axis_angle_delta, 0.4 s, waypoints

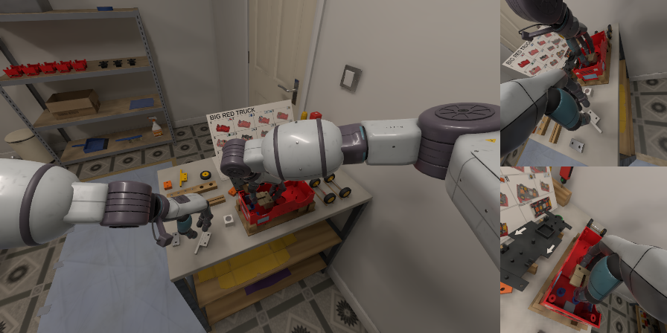R 675 -40 97, -3 5 -100, 41 -91 -5, 49, tips 22 22 153, 34 92 155, 9 92 154. L 526 166 121, 0 -1 -100, -83 55 0, 13, tips 22 -41 153, 33 -74 155, 9 -75 154. Base. Camera 195 2 660, 76 2 -66, 2 -100 0

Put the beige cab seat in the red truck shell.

right position: 0.0 0.0 -1.0; rotation: -0.36 -0.87 0.34 0.4; gripper: 3.5; thumb: 0.1 1.7 -0.3; index: -0.1 -0.9 -0.2; middle: 0.0 -0.9 -0.2
left position: 0.0 0.0 0.0; gripper: 1.3; thumb: 0.0 -0.1 0.0
base: 0.0 -0.1 0.0
